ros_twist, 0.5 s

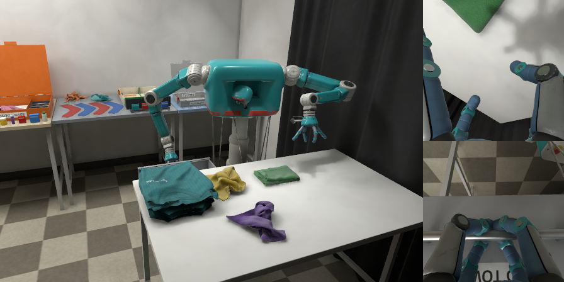R 46 -415 676, 62 15 -77, 38 80 46, 0, tips 0 -8 118, 5 0 118, 0 6 117, -5 0 117. L 353 290 998, 34 1 -94, -93 -12 -34, 60, tips 0 37 123, 95 0 110, 0 -37 123, -95 0 110. Base. Camera 1773 -473 1615, -91 15 -39, 15 99 3

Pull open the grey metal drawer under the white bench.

right_twist: {linear: {x: -0.055, y: -0.012, z: -0.003}, angular: {x: 0.00, y: 0.00, z: 0.00}}
right_gripper: {position: 0.016}
right_thumb: {thumb_x: 0.000, thumb_y: -0.048, thumb_z: 0.027}
right_index: {index_x: 0.050, index_y: 0.000, index_z: 0.047}
right_middle: {middle_x: 0.000, middle_y: 0.053, middle_z: 0.044}
right_ring: {ring_x: -0.052, ring_y: 0.000, ring_z: 0.045}
left_twist: {linear: {x: 0.000, y: 0.000, z: 0.000}, angular: {x: 0.00, y: 0.00, z: 0.00}}
left_gripper: {position: 0.060}
left_thumb: {thumb_x: 0.000, thumb_y: 0.000, thumb_z: 0.000}
left_index: {index_x: 0.000, index_y: 0.000, index_z: 0.000}
left_middle: {middle_x: 0.000, middle_y: 0.000, middle_z: 0.000}
left_ring: {ring_x: 0.000, ring_y: 0.000, ring_z: 0.000}
cmd_vel: {linear: {x: 0.000, y: 0.000}, angular: {z: 0.000}}
